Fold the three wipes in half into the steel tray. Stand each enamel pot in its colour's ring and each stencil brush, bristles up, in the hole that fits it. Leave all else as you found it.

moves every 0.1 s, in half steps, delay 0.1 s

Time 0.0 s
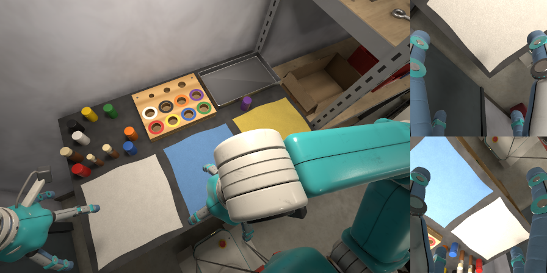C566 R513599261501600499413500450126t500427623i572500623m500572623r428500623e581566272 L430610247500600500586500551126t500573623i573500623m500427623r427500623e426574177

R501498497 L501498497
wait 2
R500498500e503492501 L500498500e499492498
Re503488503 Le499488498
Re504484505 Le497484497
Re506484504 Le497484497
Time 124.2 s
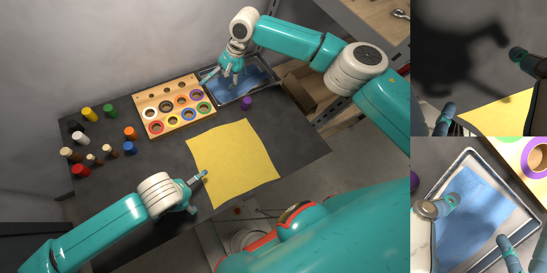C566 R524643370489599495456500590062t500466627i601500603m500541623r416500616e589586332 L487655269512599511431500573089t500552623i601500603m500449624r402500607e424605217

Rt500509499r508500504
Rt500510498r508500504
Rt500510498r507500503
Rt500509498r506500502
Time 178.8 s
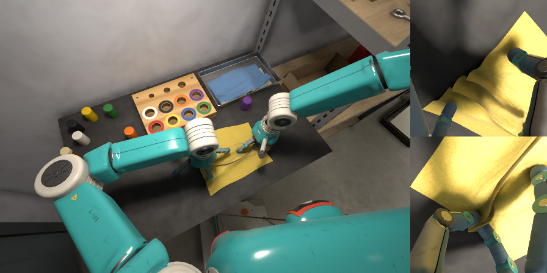C566 R553660315499600497458502591000t500492620i576500622m500506619r423500621e599551305 L502656296502600501458500591086t500550623i596500608m500450623r407500611e433607269

L501494497
L503492497r498500498
L503492497r498500498
L501492497
L501492497r498500498
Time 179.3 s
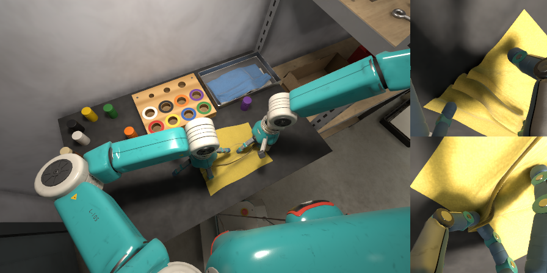C566 R553660315499600497458502591000t500492620i576500622m500506619r423500621e599551305 L502655295502600501458500591086t500550623i596500608m500450623r408500612e434606270

L501492497r496500496
hold
hold
hold
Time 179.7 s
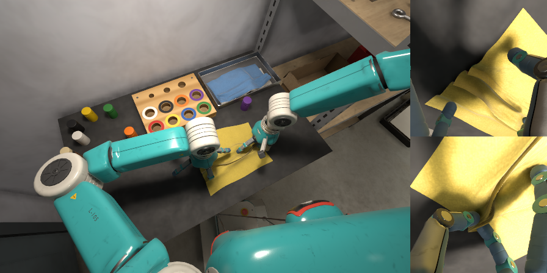C566 R553660315499600497458502591000t500492620i576500622m500506619r423500621e599551305 L502654295502600502458500591086t500550623i596500608m500450623r408500612e434606270

L501498497t500494500m500507500
L502498495t500489500m500513500
L502498493t500489500
L504500492499500498500t500489500m500512500
L504500492t500488500m500512500
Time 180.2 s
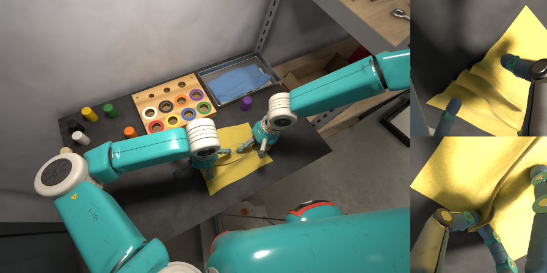C566 R553660315499600497458502591000t500492620i576500622m500506619r423500621e599551305 L503654294503600501458500591062t500538623i596500608m500462623r408500612e434606270

L503498490t500488500m500512500
L503498490t500498500m500502500
L504498492t500494498i498500502m500508498r497500497
L504498494t500497500i500500501m500502500r496500496
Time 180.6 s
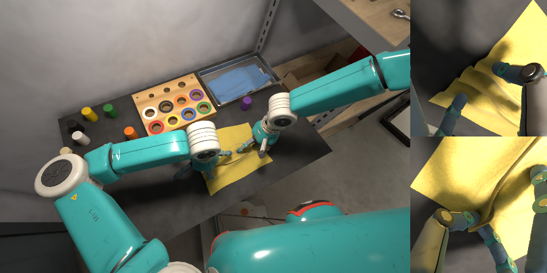C566 R553660315499600497458502591000t500492620i576500622m500506619r423500621e599551305 L503654292503600501458500591045t500529623i596500608m500471623r408500612e434607270

L502498495t500493498i499500501m500508498r496500497
Lt500499501i500500499m500501501
Lt500498500m500503500
Lt500494498i499500500m500509497r501500500
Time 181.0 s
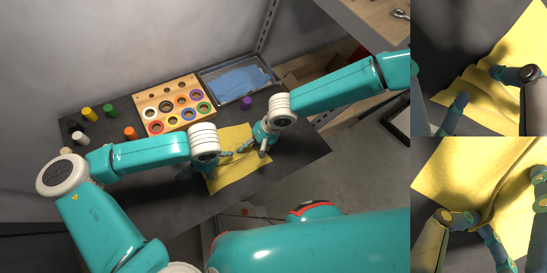C566 R553660315499600497458502591000t500492620i576500622m500506619r423500621e599551305 L504654292503600501458500591036t500525623i593500611m500476622r405500610e434607270

Lt500499500i503500498m500502500r499500499
Lt500501501m500498501
L502500499i503500497
L502502499t500502501i503500497r499500499
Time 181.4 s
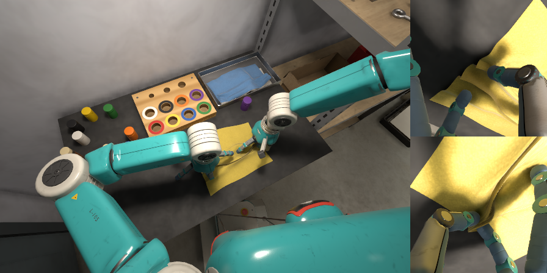C566 R553660315499600497458502591000t500492620i576500622m500506619r423500621e599551305 L504654292503600501458500591033t500524623i593500611m500477622r404500609e434607270

L499504498i503500497
L499506498i502500498
L501510497
L501510497
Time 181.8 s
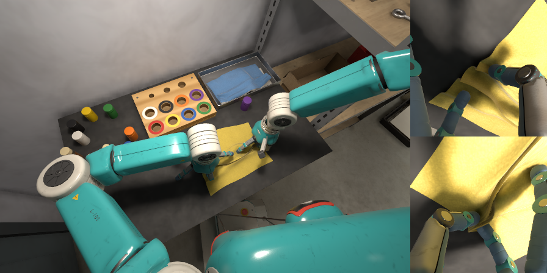C566 R553660315499600497458502591000t500492620i576500622m500506619r423500621e599551305 L504656292503600501458500591035t500524623i592500612m500476623r404500608e434608269

L501508497i502500498
L499508498i502500498
L499506498498500501500
L499502498
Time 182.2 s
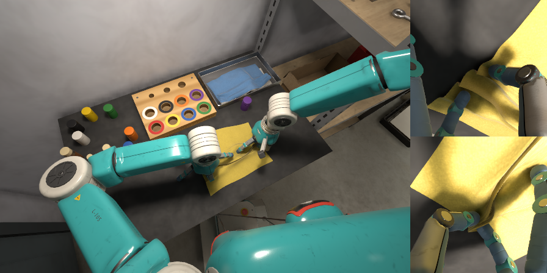C566 R553660315499600497458502591000t500492620i576500622m500506619r423500621e599551305 L504659292503600501458501591035t500524623i590500614m500476623r404500608e434609269

L502500499i504500497
hold
hold
L499498498i503500497
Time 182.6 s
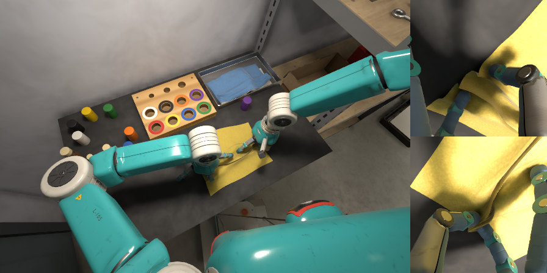C566 R553660315499600497458502591000t500492620i576500622m500506619r423500621e599551305 L504659292503600500458501591035t500525623i593500611m500476623r404500608e434609269

Li503500497
L499500498i503500497
L499504498
L501504497
L501504497
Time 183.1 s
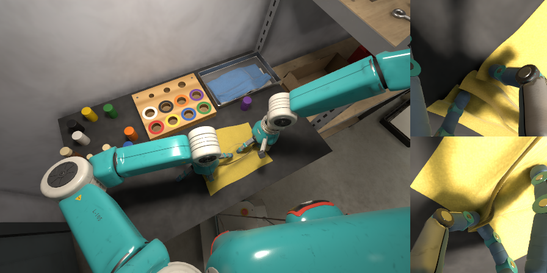C566 R553660315499600497458502591000t500492620i576500622m500506619r423500621e599551305 L504659292503600501458501591035t500524623i593500611m500476623r404500608e434610269

L501506497500500500500
hold
hold
Lm500499501
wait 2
Lt500496500m500504500
L502504499500500500500
Lt500501500
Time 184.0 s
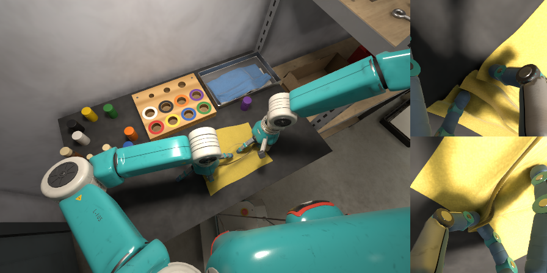C566 R553660315499600497458502591000t500492620i576500622m500506619r423500621e599551305 L504659292503600501458500591034t500524623i593500611m500476623r404500608e434610269

Lt500499500m500501500
Lt500495498i502500498m500508497r501500501
L500506500t500489496i499500500m500514494r505500504
Lt500487495i497500503m500518492
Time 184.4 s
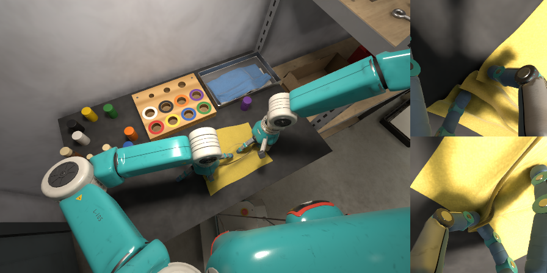C566 R553660315499600497458502591000t500492620i576500622m500506619r423500621e599551305 L504660292502600502458500591024t500520622i592500612m500482621r405500609e434610269

L500502496500500500500i496500503r505500504
L501502497t500493498i496500503m500508497r505500504
Lt500496499i496500503r505500504
L502504499t500496499i496500503m500504499r506500504
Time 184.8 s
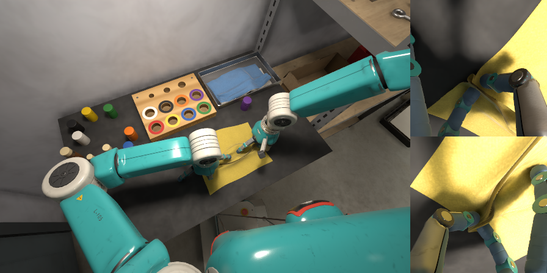C566 R553660315499600497458502591000t500492620i576500622m500506619r423500621e599551305 L504660292502600502458499591004t500511619i587500616m500493617r411500614e434610269

Lt500496499m500505499r506500504
L501504497t500495499m500506498r506500504
Lm500507498r506500503
Lt500494498r506500503
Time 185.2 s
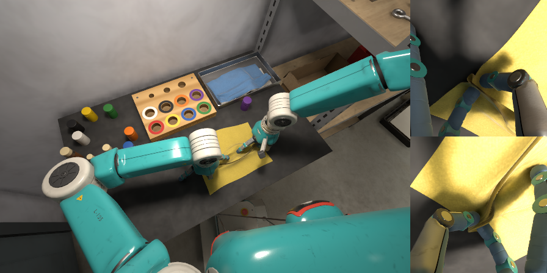C566 R553660315499600497458502591000t500492620i576500622m500506619r423500621e599551305 L504660292502600502458499591004t500510620i585500618m500493618r419500619e434610269

Lt500494498m500508497
Lt500493497r505500502
R500498500
R500496500 L501502497
R498490501 L501498497m500509496
R498486501 L501492497
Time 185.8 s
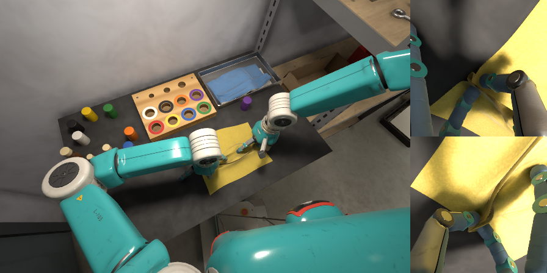C566 R553660315499600497458502591000t500492620i576500622m500506619r423500621e599551305 L504660292502600502458499591003t500510620i585500618m500493619r425500621e434610269

R500482500 L500486496t500493497
R499480498 L499482496t500493497m500508495
R500478500 L499480498m500508495
R500478500 L501478497m500509495
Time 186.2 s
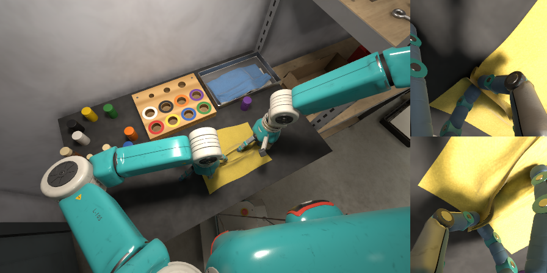C566 R552656316498600497458502591000t500492620i576500622m500506619r424500622e601549305 L504657291502600501458500591000t500508620i585500618m500494619r425500621e434609269

R500480500 L501478497t500494497
R500482500 L501482497
R500486500 L501486497t500493497
R499488498 L499488498m500510494
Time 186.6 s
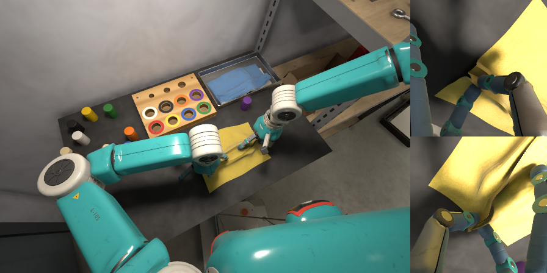C566 R552653316498600497458502591000t500492620i576500622m500506619r424500622e602547304 L504654291503600502458500591000t500508620i585500618m500494619r425500621e434607270

R499492498 L499492498
Lt500493496m500511494
hold
hold
Lt500494497i501500499m500509495r498500499
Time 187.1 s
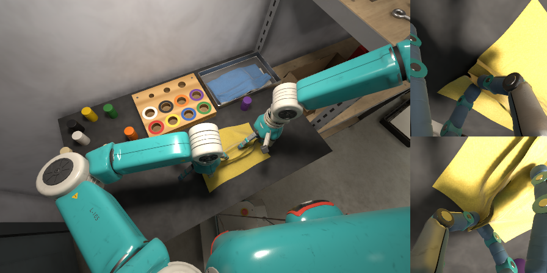C566 R552652316498600497458502591000t500492620i576500622m500506619r424500622e602546304 L504653291503600501458500591000t500508621i584500618m500494620r425500621e434606270

L500498500t500502500i504500497m500499499r492500496
L499498503t500511502i510500492m500488503r484500491
L499498503t500513502m500485503
L499498503t500511502m500486503r489500493
L499500503i505500496r492500493
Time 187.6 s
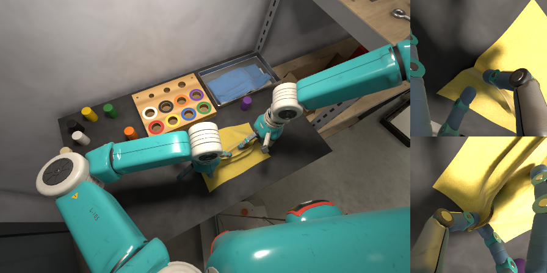C566 R552652316498600497458502591000t500492620i576500622m500506619r424500622e602546304 L504653292503600501458500591025t500520623i590500614m500481623r408500612e434606270

L499506503
L498510501
L498512501i503500497
L499512503i503500497r500500501
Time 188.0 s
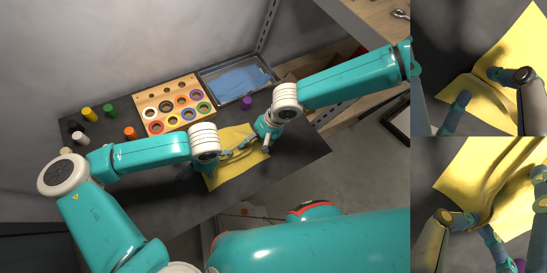C566 R552652316498600497458502591000t500492620i576500622m500506619r424500622e602546304 L503655292502600501458500591029t500521623i592500613m500479623r405500608e434607270

L500510500r499500500
L502510499i506500494
L502508499
L501506497
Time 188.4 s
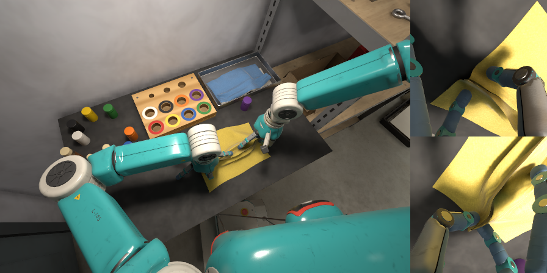C566 R552652316498600497458502591000t500492620i576500622m500506619r424500622e602546304 L504658293503600501458500591029t500521623i593500612m500479623r403500608e434609269

L499504498498500501500i503500497
L499500498i503500497
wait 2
Ri507500496
Rr508500503
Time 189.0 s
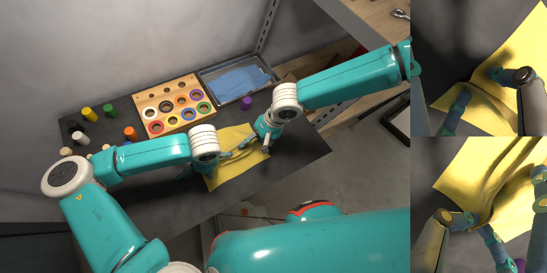C566 R552652316498600497458502591000t500492620i576500622m500506619r424500622e602546304 L503659293502600501458500591029t500521623i593500612m500479623r403500608e434609269

Ri507500496
Ri507500496r508500503
Ri507500495r508500503
Ri507500495r508500502
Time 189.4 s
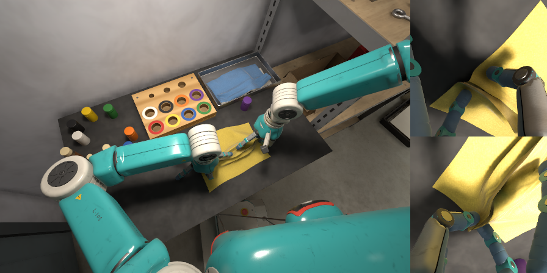C566 R552652316498600497458502591000t500492620i584500617m500506619r432500625e602546304 L503659293502600501458500591029t500521623i593500612m500479623r403500608e434609269

Ri507500495r508500502
Ri507500495r508500502
Ri507500495r508500502
Ri506500495r508500501
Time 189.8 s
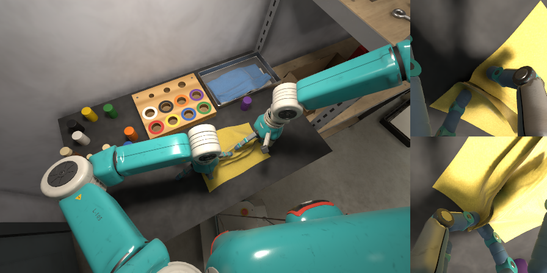C566 R552652316498600497458502591000t500492620i594500611m500506619r442500628e602546304 L503659293502600501458500591029t500521623i593500612m500479623r403500608e434609269

Ri505500496r508500501
Rr508500501
Rr508500501
Ri502500498 L501498497501500497500
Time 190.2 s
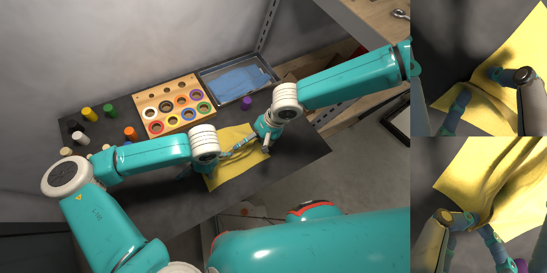C566 R552652316498600497458502591000t500492620i598500606m500506619r450500629e602546304 L503659293502600501458500591029t500521623i593500612m500479623r403500608e434609269

Ri502500498r504500500 L501498497502500495500
L501498497504500494500
Ri502500498r502500499 L502498499504500494500
Rr502500499 L502498499504500492500
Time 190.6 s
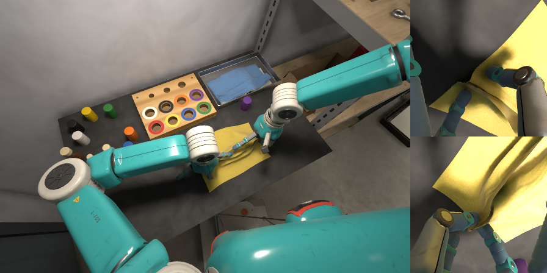C566 R552652316498600497458502591000t500492620i600500605m500506619r456500629e602546304 L504659292506600503458500591029t500521623i593500612m500479623r403500608e433610267

Rr502500499 L502498499504500492500
Rr503500499 L501498497504500492500
Rr503500499
Rr504500499
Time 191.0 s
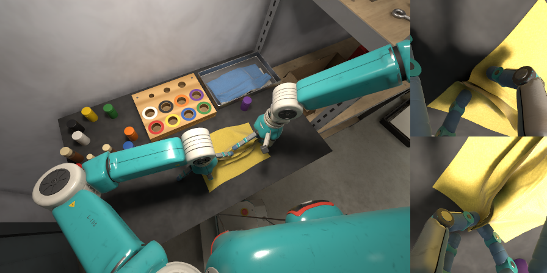C566 R552652316498600497458502591000t500492620i601500604m500506619r459500628e602546304 L504659292511599505458500591029t500521623i593500612m500479623r403500608e431610264

Rr504500499
hold
Rr503500499
Rr503500499 L502498499
Rr503500499 L502500499
Rr503500499 L502502499
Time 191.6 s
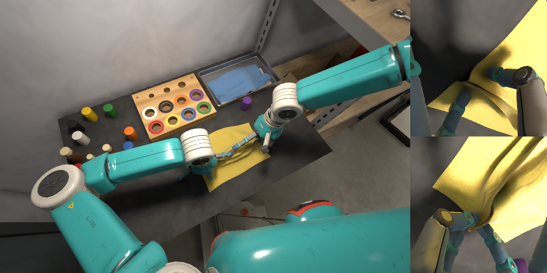C566 R552652316498600497458502591000t500492620i601500604m500506619r464500626e602546304 L504659293511599505458500591029t500521623i593500612m500479623r403500608e431610265

Rr503500499 L501504497
L501504497
Rr502500499
Rr502500499 L502506499
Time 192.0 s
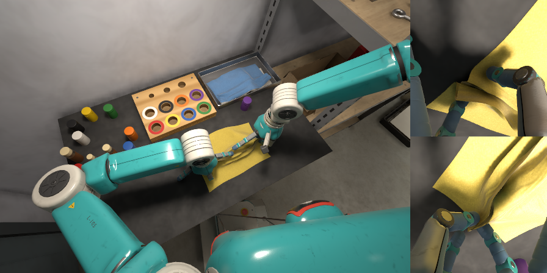C566 R552652316498600497458502591000t500492620i601500604m500506619r469500624e602546304 L504660293511599505458500591029t500521623i593500612m500478623r403500608e431610265

Rr502500499
Rr502500499 L501504497
Lt500498499m500503499
L501504497499500498500t500495498i501500499m500508497r502500502
Lt500492497i498500502m500511495r506500505
Lt500492497i496500503m500511495r507500505
L501502497i494500504m500507498r506500505
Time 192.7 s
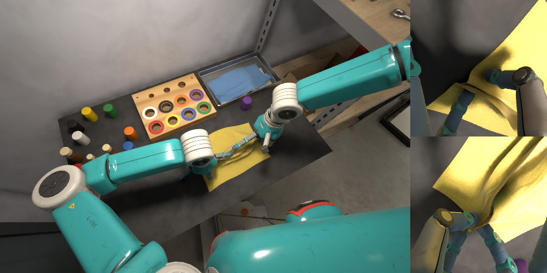C566 R552652316498600497458502591000t500492620i601500604m500506619r470500623e602546304 L504660293511599505458500591013t500514620i593500612m500488619r408500612e431611264

Lt500499500i493500505m500502500r505500504
Lt500508503i502500498m500489505r494500495
Li504500496r494500495
Lt500508503i505500496r496500497
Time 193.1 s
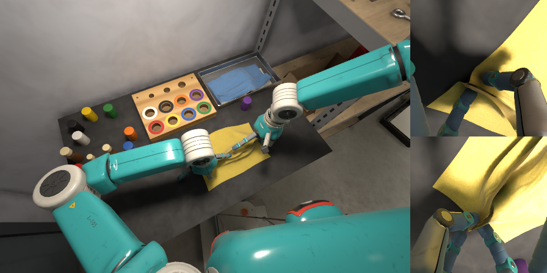C566 R552652316498600497458502591000t500492620i601500604m500506619r470500623e602546304 L504660293511599505458500591018t500516621i594500610m500484621r408500612e431611265

Lt500507503r497500497
Lt500507503m500494502r497500497
Lt500508504i499500501m500494503
Lt500508504m500493503r498500498
